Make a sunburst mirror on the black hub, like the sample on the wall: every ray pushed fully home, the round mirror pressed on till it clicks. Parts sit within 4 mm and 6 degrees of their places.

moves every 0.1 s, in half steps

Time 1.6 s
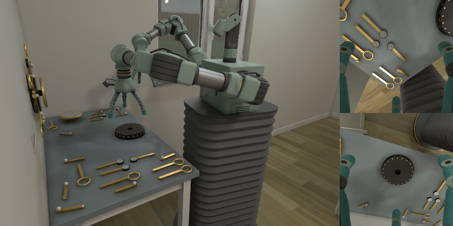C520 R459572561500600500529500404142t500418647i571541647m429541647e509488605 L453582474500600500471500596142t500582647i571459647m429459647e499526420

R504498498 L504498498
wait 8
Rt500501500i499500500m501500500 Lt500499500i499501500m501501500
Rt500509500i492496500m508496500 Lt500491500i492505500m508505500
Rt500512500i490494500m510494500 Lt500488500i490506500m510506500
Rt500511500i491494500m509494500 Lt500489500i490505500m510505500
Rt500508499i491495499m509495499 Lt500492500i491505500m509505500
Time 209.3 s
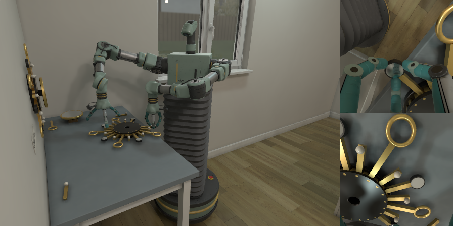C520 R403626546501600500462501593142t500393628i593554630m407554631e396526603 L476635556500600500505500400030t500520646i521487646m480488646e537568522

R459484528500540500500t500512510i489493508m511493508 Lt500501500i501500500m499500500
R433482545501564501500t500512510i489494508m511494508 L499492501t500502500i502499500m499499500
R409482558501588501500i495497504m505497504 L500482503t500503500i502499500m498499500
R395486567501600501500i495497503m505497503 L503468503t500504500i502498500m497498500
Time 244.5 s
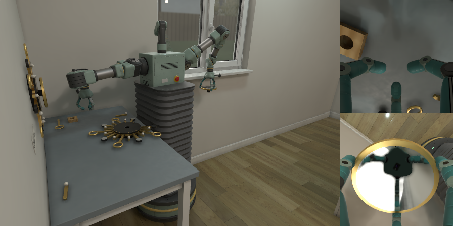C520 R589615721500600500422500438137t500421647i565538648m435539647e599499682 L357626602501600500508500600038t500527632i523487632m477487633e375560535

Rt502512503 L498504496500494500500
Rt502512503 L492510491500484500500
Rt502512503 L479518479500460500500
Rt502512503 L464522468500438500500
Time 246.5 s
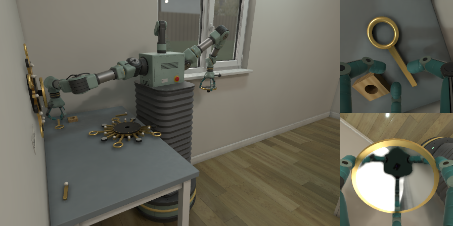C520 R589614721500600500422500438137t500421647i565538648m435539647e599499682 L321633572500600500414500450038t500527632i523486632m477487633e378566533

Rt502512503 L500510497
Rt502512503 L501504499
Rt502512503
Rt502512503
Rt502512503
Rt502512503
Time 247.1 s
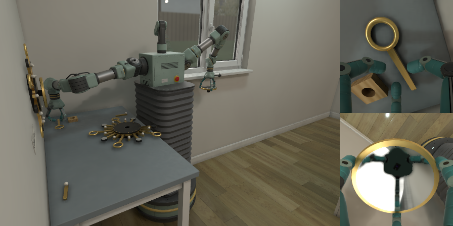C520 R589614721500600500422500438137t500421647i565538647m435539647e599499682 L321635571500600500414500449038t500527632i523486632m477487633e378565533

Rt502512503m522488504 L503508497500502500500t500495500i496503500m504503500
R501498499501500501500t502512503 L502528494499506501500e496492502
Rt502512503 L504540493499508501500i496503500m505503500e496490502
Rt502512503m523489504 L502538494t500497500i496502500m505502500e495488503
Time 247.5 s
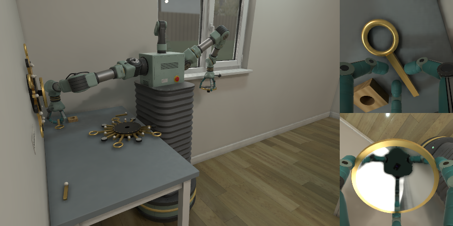C520 R589615721500600500422500438137t500421647i564538647m434538647e599499681 L321640571500600499413500451029t500523632i519489632m481489633e378564533

Rt502512503i479491504 L503524497501504501500t500497500i496502500m505502500e495490503
Rt502512503 Lt500497500i496502500m505503500e500498500
Rt502512503 Lt500496500i496502500m505503500
Rt502512503 Lt500496500i496502500m505503500
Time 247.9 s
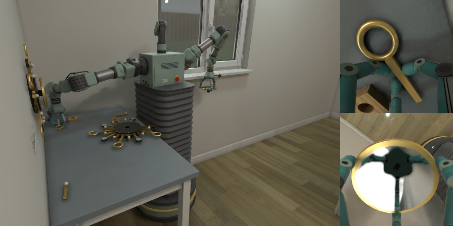C520 R589615721500600500422500438137t500421647i565538648m434538647e599499681 L321642571500600500412500452018t500519633i515491633m487492633e377563533

Rt502512503 Lt500496500i496502500m505503500
Rt502511503 L501500499t500501500i496503500m500501500
Rt502511503 Li496503500
Rt502512503 L501500499i495503499m499500499
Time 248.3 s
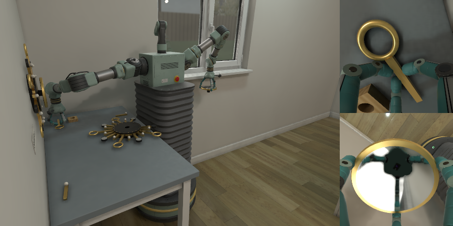C520 R589615721500600500422500438137t500421647i565538648m434538647e599499681 L321642571499600500412500452015t500519633i511493633m488493633e377564533

Rt502512503 Li495503500
Rt502512503 Li496503500
Rt502511503 L501490499t500497499i499502499m502501499
Rt502511503 L501476499t500493497i495504495m507504496
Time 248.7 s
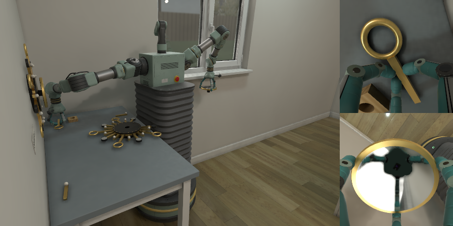C520 R589615721500600500422500438137t500421647i565538648m434538647e599499681 L321641570500600500412500452012t500519633i507495633m489493632e377564533

Rt502512503 L500454500t500490494i491506491m511506492
Rt502512503 L500430500t500490494i490508490m510507492
Rt502512503 L501422499t500490494i490508491m509507493
Rt502511503 L503428500t500490495
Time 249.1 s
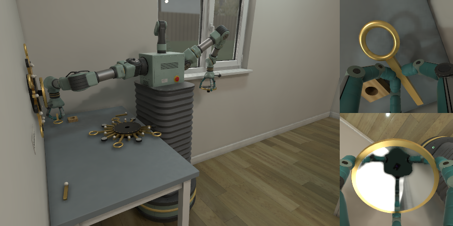C520 R589615721500600500422500438137t500421647i565538648m434538647e599499681 L321631570499600500412499452008t500518632i505494631m493494630e379562532

Rt502511503 L503448500
Rt502512503 Li492509492
Rt502512503m523490504
Rt502512503
Rt502511503
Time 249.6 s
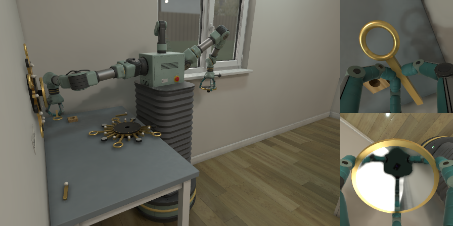C520 R589615721500600500422500438137t500421647i565538648m435539647e599499681 L321626570499600500412500452007t500518632i505494631m493494631e379561531

Rt502511503
Rt502511503
Rt502511503 B493499501
Rt502511503m522489504 B482496503
Rt502511503 B468493505
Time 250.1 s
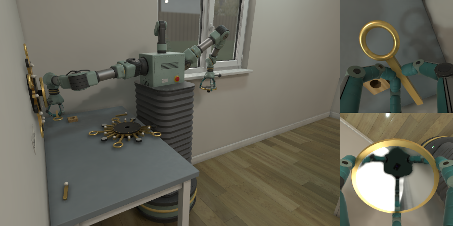C520 R590615721500600500422500437137t500421647i565538648m435539647e601499680 L322627569500600500412500452007t500518632i505494631m493494631e382561529

Rt502511503 L511492491 B456490507
Rt502511503 B445488508
Rt502511503 B438486510
Rt502511503 B434486510
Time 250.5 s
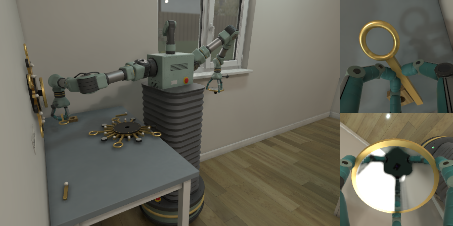C520 R605614708500600501423500436137t500421647i565538648m434539647e616499668 L341626551500600500413500450007t500518632i505494631m493494631e401561513

Rt502511503 B434486511
Rt502511503 B437486510
Rt502511503 B443487509
Rt502511503 B451489507
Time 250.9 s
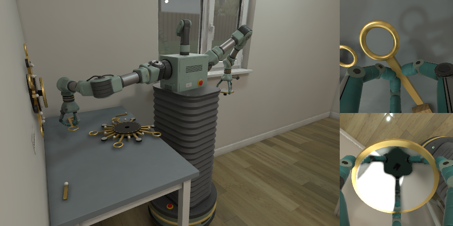C520 R623614695500600501425500434137t500421647i565538648m434539647e635499656 L363626530499600500415500448007t500518632i505494631m493494631e423561494

Rt502511503 Lt500489494i493509493 B462492506
Rt502511503 B475495504
Rt502511503 B488498502
Rt502511503 B491502502
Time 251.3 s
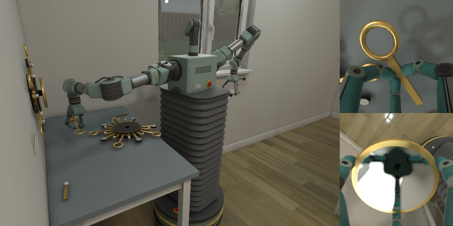C520 R632615689499600501426500433137t500421647i565538648m434539647e643499650 L374626521499600500415499447007t500517632i505494631m493494631e433561486

R493496505t502511503 B484507503
Rt502511503 B470512505
Rt502511503 B457516507
Rt502511503 B446520509
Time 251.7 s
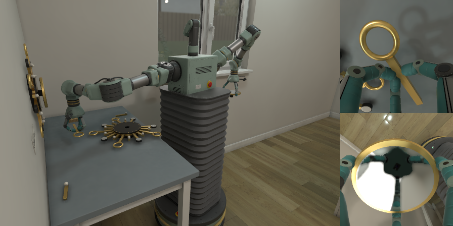C520 R632615682500600499427500432137t500421647i565538648m434538647e647499640 L377626510500600499416499445007t500517632i505494631m493494631e439561474

Rt502511503 B440522510
Rt502511503 B437523510
Rt502511503m522490504 B438523510
Rt502511503 B443521510
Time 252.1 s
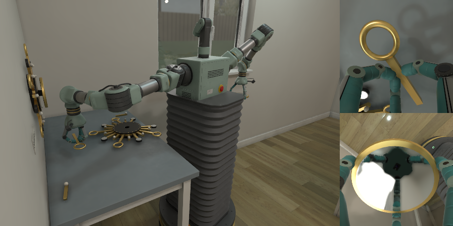C520 R641614658500600501429500430137t500421647i565538648m434539647e655499619 L390626479499600500418500443007t500517632i505494631m493494631e452561447

Rt502511503 B450518509
Rt502511503 B460515507
Rt502511503 Lt500489493i493510493 B472511504
Rt502511503 B485506502
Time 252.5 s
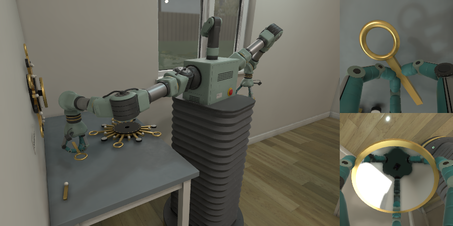C520 R646614642500600501430500428137t500421647i565538648m434539647e661499605 L399626459499600501419500441007t500517632i505494631m493494631e461561428

Rt502511503
Rt502511503
Rt502511503
Rt502511503
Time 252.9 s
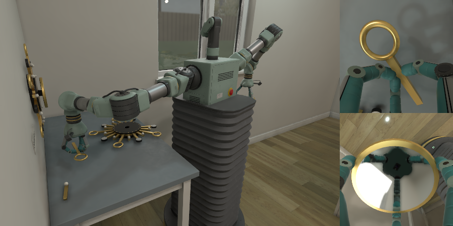C520 R646615643500600500430500428137t500421647i565538648m434539647e661499604 L399626459500600500419500441007t500517632i505494631m493494631e462561427

Rt502511503
Rt502511503
Rt502511503i479490504
Rt502511503
